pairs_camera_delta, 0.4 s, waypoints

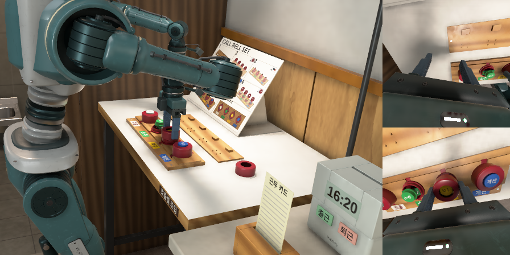R -65 12 1362, -7 93 37, 42 36 -83, 57. L -60 -152 1601, -7 93 37, 9 38 -92, 67. Base. Camera 575, 7 -93 -37

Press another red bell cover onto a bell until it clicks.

R: position x=-1 y=+17 z=+6 rotation rx=+0.1 ry=+0.0 rz=-0.1 grip=-8 | L: position x=+0 y=+0 z=+0 rotation rx=+0.0 ry=+0.0 rz=+0.1 | base forward=+0 left=+0 turn_left=+0.0
